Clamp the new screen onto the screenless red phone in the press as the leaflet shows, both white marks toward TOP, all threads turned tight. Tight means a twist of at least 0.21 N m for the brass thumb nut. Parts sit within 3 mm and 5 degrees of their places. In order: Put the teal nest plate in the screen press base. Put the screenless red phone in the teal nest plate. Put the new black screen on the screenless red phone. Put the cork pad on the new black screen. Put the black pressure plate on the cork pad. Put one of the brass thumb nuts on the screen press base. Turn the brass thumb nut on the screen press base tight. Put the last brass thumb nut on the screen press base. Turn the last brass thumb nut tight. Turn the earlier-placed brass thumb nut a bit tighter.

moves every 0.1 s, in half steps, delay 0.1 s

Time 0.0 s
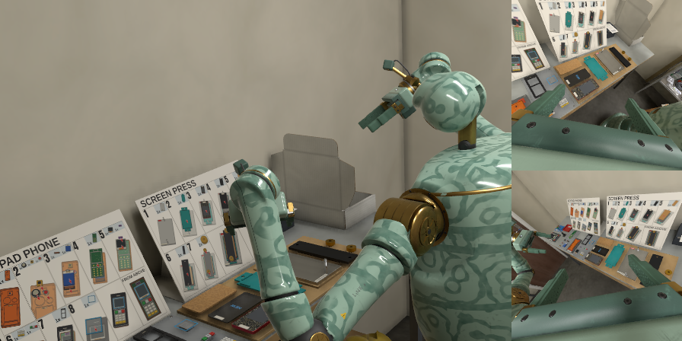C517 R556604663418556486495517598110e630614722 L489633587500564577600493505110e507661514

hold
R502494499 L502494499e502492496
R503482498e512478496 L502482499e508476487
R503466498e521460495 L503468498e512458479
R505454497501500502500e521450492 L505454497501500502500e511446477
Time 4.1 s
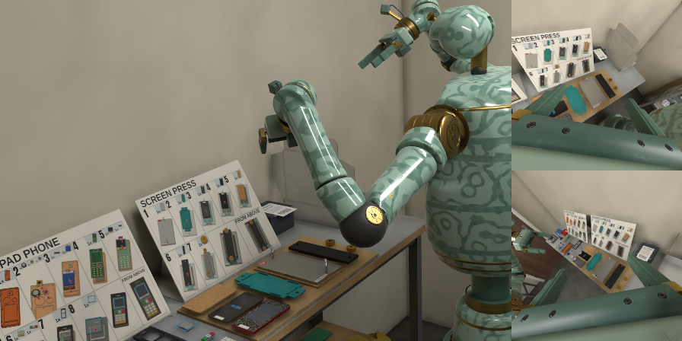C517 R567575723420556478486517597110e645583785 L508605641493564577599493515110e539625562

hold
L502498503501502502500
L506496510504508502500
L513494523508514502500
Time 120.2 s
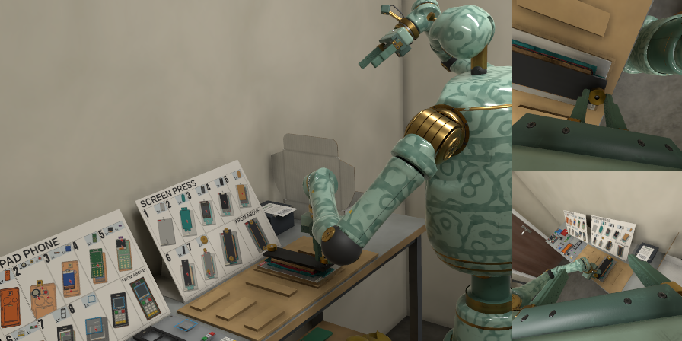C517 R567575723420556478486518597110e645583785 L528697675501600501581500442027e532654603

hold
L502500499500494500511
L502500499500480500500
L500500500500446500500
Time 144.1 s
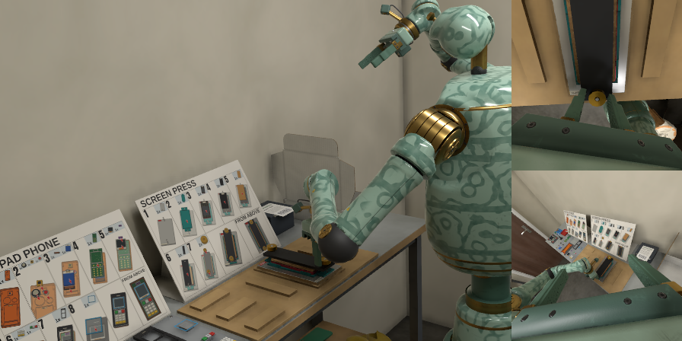C517 R567575723420556478486518597110e645583785 L528698676500600501577499564038e531653603

L500498500500390500500
L500498500500392500500
L500498500497392499500e497496502
L500500500499390498500
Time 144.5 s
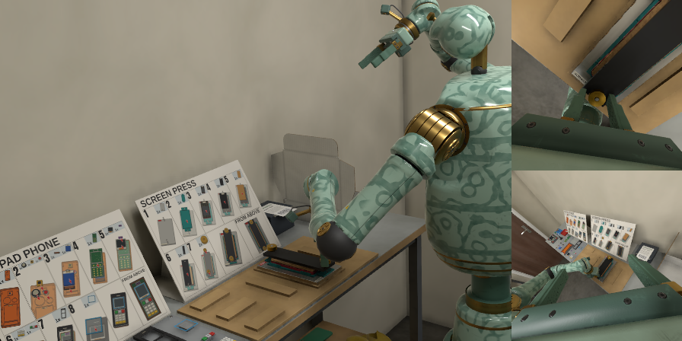C517 R567575723420556478486518597110e645583785 L528698676500600501504499600038e530652603

L500500500500392500500
L502500499500392500500e496498500
L502498499499390498500
L500498500499390498500
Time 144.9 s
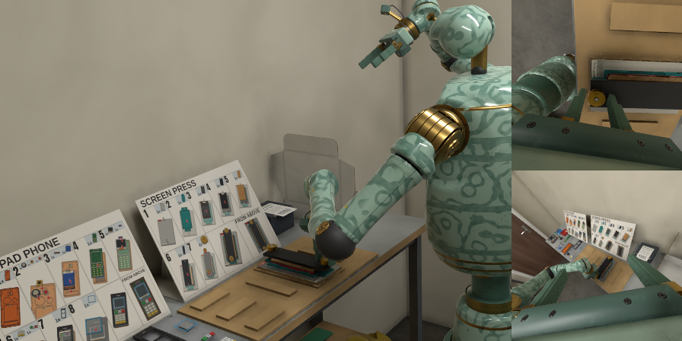C517 R567575723420556478486518597110e645583785 L529698676500600501429500570038e529651603

L500498500497392499500e498498501
L502500499499392498500
L502500499500392500500
L500498500500390500500
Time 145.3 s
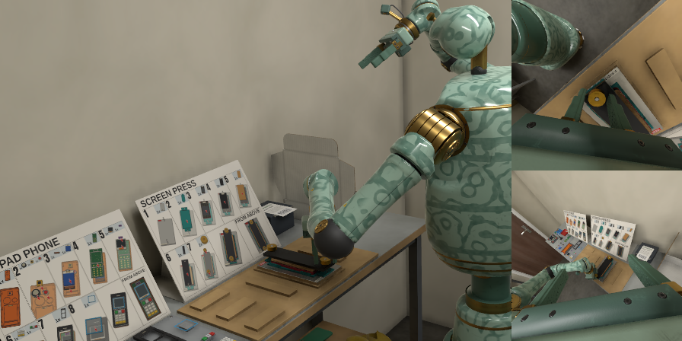C517 R567575723420556478486518597110e645583785 L528698676501600500400501495038e528650603

L500500500499390498500e500500500
L500500500499392498500
L502500499500392500500
L500498500500392500500
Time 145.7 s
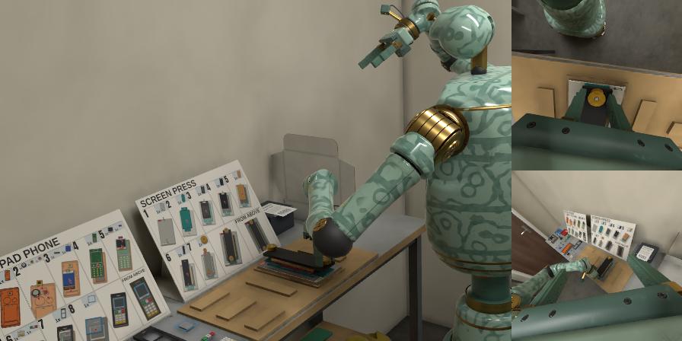C517 R567575723420556478486518597110e645583785 L528698676501600500436501423038e528649603

L500498500500392500500e500498500
L500500500499390498500
L502500499499390498500
L500498500500398500500e497500499
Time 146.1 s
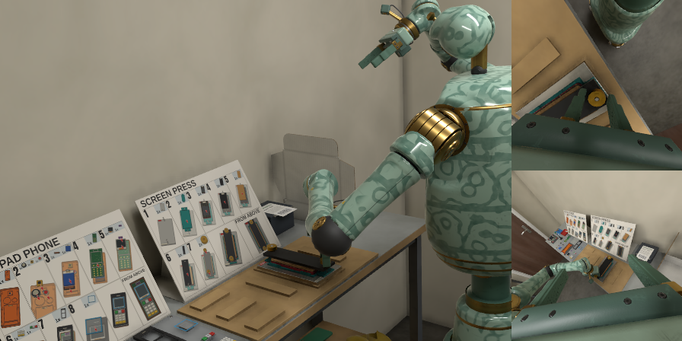C517 R567575723420556478486518597110e645583785 L528698676501600501514500401038e527648603

L500498500500438500500
L502500499500480500500
hold
L502500499500500500500
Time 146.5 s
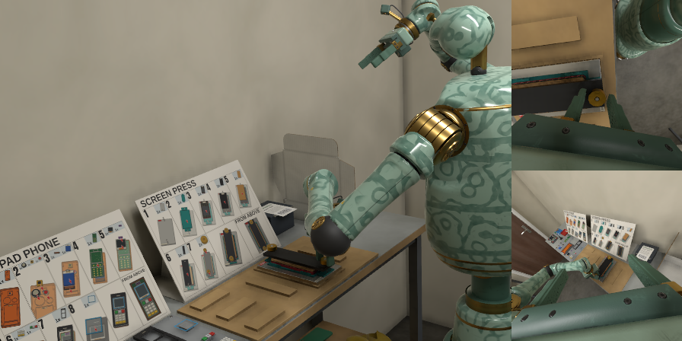C517 R567575723420556478486518597110e645583785 L528698676501600501550500413038e527648603

hold
L500498500500502500481
L500498500500506500500
L500500500500516500500
L500500500500550500500
